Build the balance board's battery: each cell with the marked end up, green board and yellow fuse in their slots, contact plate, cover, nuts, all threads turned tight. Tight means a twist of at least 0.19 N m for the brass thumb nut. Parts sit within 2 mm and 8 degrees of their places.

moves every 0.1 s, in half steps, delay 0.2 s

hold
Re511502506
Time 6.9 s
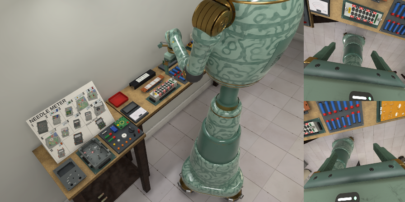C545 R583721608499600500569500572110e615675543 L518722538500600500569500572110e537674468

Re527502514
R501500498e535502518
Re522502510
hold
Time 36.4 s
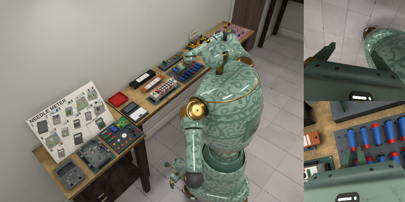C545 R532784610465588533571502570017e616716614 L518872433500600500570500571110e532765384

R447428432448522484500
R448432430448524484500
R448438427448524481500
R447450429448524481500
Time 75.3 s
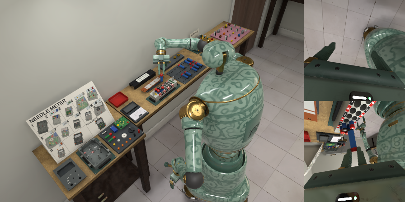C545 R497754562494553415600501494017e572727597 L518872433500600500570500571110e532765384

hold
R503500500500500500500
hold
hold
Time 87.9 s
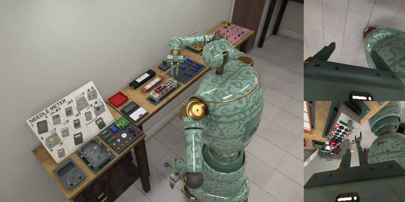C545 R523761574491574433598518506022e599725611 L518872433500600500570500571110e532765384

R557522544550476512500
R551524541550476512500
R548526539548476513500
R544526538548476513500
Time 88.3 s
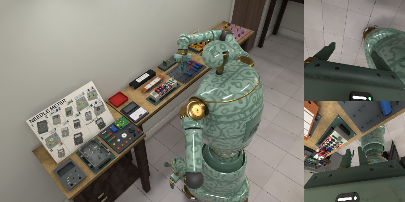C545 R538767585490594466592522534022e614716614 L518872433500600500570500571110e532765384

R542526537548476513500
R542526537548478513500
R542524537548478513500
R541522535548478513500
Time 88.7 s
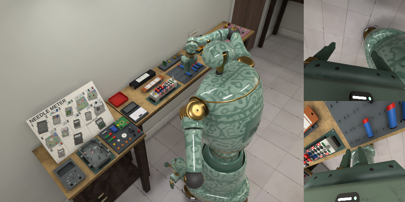C545 R547773593482598500582515556022e626714614 L518872433500600500570500571110e532765384

R535528530544480512500
R527538521534484509500
R516536513519490505500
R508522506509496502500
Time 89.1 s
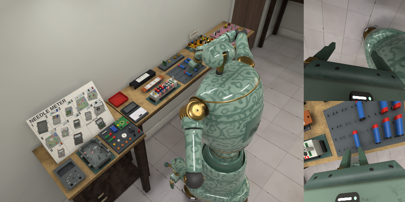C545 R554778600471592525572504569022e635716613 L518872433500600500570500571110e532765384

R502508501
hold
hold
hold
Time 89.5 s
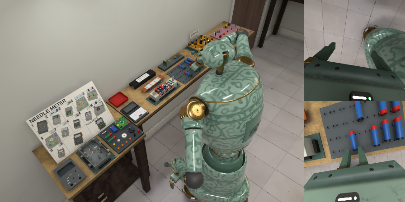C545 R555783601469590530570501571022e637719613 L518872433500600500570500571110e532765384

R500516500
R502532501
R502532501
R501522498
hold
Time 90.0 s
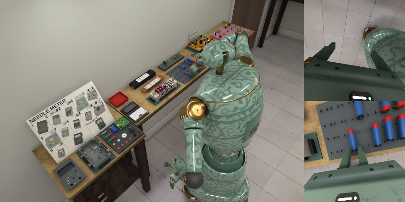C545 R555788601469590530570501571022e636721613 L518872433500600500570500571110e532765384

R501502498
hold
R500500500
R500500500499500502494
hold
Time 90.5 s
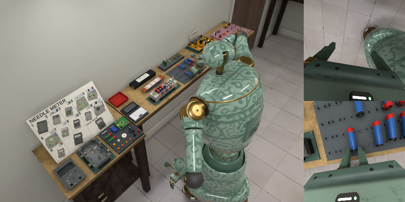C545 R555789601469590530570501571022e636722613 L518872433500600500570500571110e532765384

R500500500500500500494
hold
R498494499498500499500
R491466498494502498500
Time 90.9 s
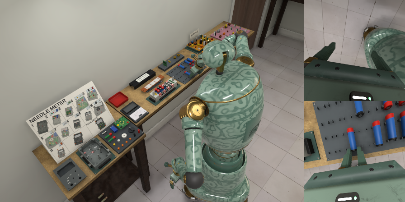C545 R555789601469590530570501571017e636722613 L518872433500600500570500571110e532765384

R481434495488506496500
R458424485472514490500
R436428477457520483500
R426430471450522483500
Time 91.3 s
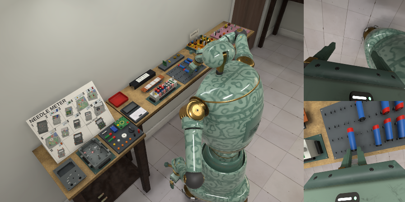C545 R552780600472593524573504568017e635718613 L518872433500600500570500571110e532765384

R424432467448524484500
R426436464447524483500
R429444461448524481500
R431454458450524483500
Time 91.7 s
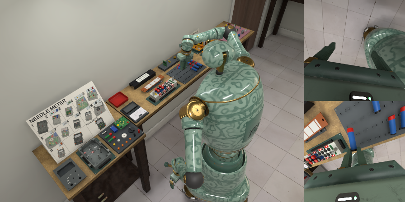C545 R534763592489598485586517549017e611711613 L518872433500600500570500571110e532765384

R434464457448524484500
R437474454448524484500
R439482451450524483500
R440486450450524483500
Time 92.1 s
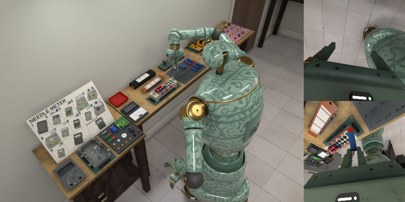C545 R520755582497586449595518526017e593713609 L518872433500600500570500571110e532765384

R442490448447524483500
R442492448447524483500
R442494451451524484500
R454510461462520487500
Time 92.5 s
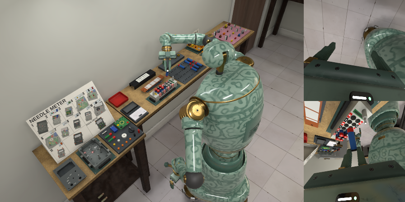C545 R509752572498564423599511506017e583720604 L518872433500600500570500571110e532765384

R470528473473514492500
R484524487487508494500
hold
hold
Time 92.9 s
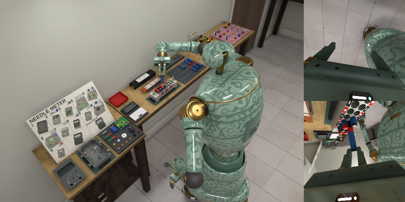C545 R500756564492542409600500492017e575732599 L518872433500600500570500571110e532765384

hold
hold
hold
hold
hold
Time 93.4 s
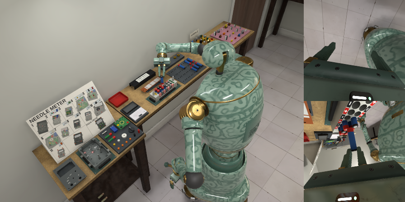C545 R500756564492542410600500491017e575732599 L518872433500600500570500571110e532765384

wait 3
R503518500499500504500
R503536500498498506500
R503540500
R501534498502500501500
R501520498
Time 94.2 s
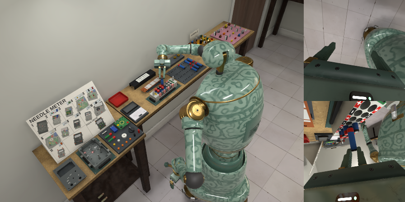C545 R500761564492541409600502492017e575734599 L518872433500600500570500571110e532765384

hold
hold
hold
R500520500
R500540500
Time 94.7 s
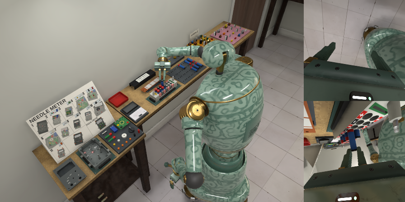C545 R500765564491542410600503492017e575737598 L518872433500600500570500571110e532765384

R501540498
R501526498
R500512500
hold
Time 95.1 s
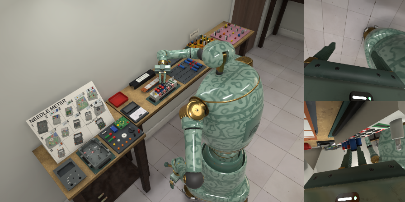C545 R500772564491542409600503492017e574740597 L518872433500600500570500571110e532765384

hold
hold
R501498498500500500510
R501498498500500500505
hold
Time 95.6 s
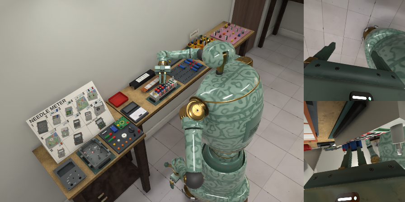C545 R500773564492542410600503492019e574740597 L518872433500600500570500571110e532765384

hold
R502480501
R503444503501502498500
R512436514503510490500e527460527
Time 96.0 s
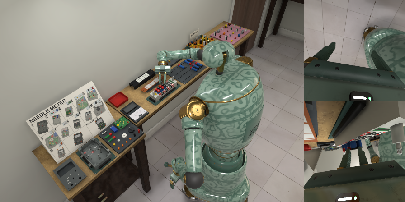C545 R500772564492542410600502492022e574740597 L518872433500600500570500571110e532765384

R528460533508524473500
R539484547511534460500
R544496551513538459500
R544500551514538457500
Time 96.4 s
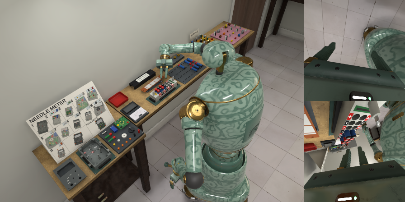C545 R505762571486549414596486476022e584732605 L518872433500600500570500571110e532765384

R544502551514536457500
R545502552514536457500
R548502552514538457500
R548502552514538457500
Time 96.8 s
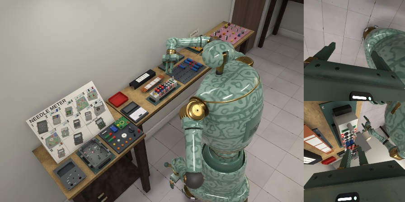C545 R514763582481563425577462448022e596726610 L518872433500600500570500571110e532765384

R548504552515538456500
R548506552514536457500
R550508553514536457500
R550512553514536457500
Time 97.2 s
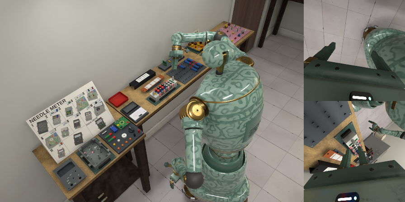C545 R523764592483575437548450428022e603721612 L518872433500600500570500571110e532765384

R553514553514536457500
R554516554514536457500
R553520553515536458500
R554522554515536456500
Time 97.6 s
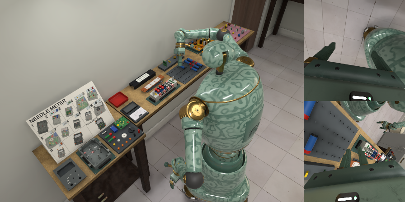C545 R536767606494586450504450414022e608715613 L518872433500600500570500571110e532765384

R555522552515536456500
R555522552514536457500
R555522552514536457500
R555522552515536456500
